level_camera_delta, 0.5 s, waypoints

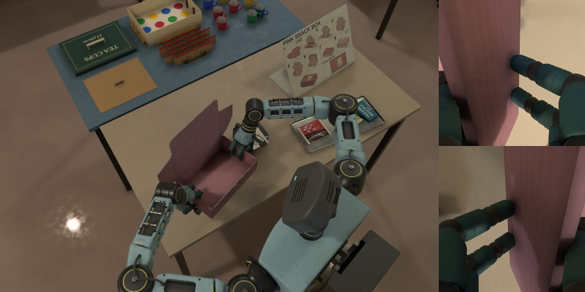R 50 1300 763, -23 93 -27, -62 -36 -70, 5, tips 19 -4 126, 19 17 128, -19 18 129, -19 -3 127. L -131 1294 560, 24 93 27, -62 36 -70, 6, tips 18 6 126, 19 -16 128, -19 -15 128, -19 6 126. Base. Camera 2224, -2 85 52, 100 2 0

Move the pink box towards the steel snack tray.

R501499500498500503495t500500500i500488494m500486494r500518490 L499501500500500500494t500496498i500513495m500514494r500487493 B501395567
